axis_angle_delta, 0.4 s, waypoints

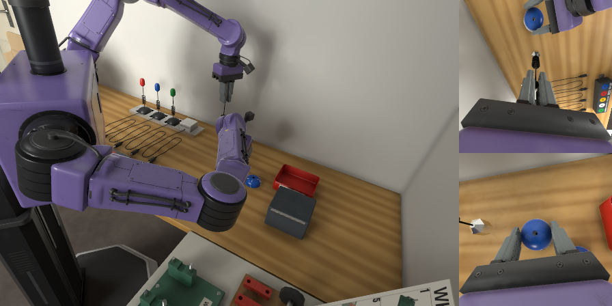R 579 49 75, 46 45 -77, 70 -72 0, 55. L 531 139 245, 0 0 -100, -97 -26 0, 10. Base. Camera 193 -675 627, 35 74 -57, 93 -35 11

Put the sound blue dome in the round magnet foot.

right position: 0.2 0.1 -1.0; rotation: 0.82 -0.30 -0.48 0.4; gripper: 4.6
left position: 0.0 0.0 0.0; rotation: 0.16 -0.55 0.82 0.3; gripper: 0.0
base: 0.0 0.0 0.0
